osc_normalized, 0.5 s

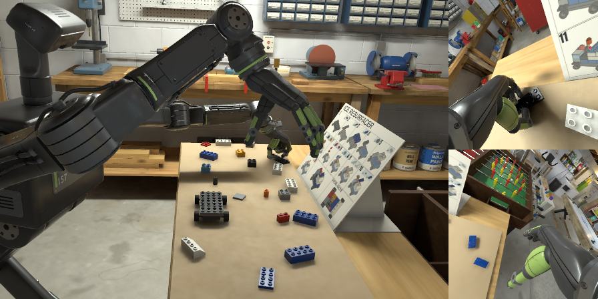R 584 -82 335, 0 0 -100, 100 0 0, 96, tips 15 -12 123, 21 106 124, 4 106 125, -13 107 122, -28 104 102. L 516 704 15, 0 1 -100, -69 -72 -1, 14, tips 17 -26 107, 17 -67 107, 7 -43 75, -10 -40 66, -21 -39 60. Base. Camera 640 -781 563, -21 92 -33, 97 24 5

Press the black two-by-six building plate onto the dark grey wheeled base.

[0.000, 0.000, 0.000, 0.000, 0.000, 0.000, -1.00, 0.000, 0.000, 0.000, 0.000, 0.000, 0.000, 0.000, 0.000, 0.000, 0.000, 0.000, 0.000, 0.000, 0.000, 0.000, 0.000, 0.000, 0.000, 0.000, 0.000, 0.000, 0.87, 0.000, -0.025, -0.006, 0.002, 0.044, 0.001, 0.000, 0.000, 0.000, 0.000, 0.000, 0.000, 0.000, 0.000, 0.000, 0.000, 0.000, 0.000]
